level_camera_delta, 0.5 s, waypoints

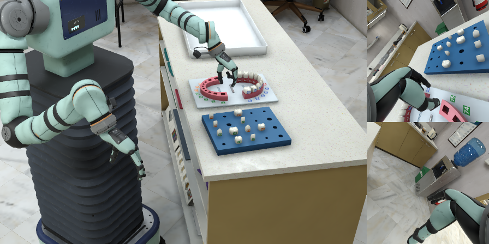R -146 793 950, -1 100 0, 81 1 -59, 81, tips 13 -10 103, 18 89 104, 3 90 105. L 158 904 1565, 0 100 1, -88 -1 47, 19, tips 13 -17 105, 12 -61 106, 5 -37 62. Base. Camera 999, 0 57 82, 100 0 0

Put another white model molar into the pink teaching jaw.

R500500500 L530502409498584500499t500501500i500500500m500500499
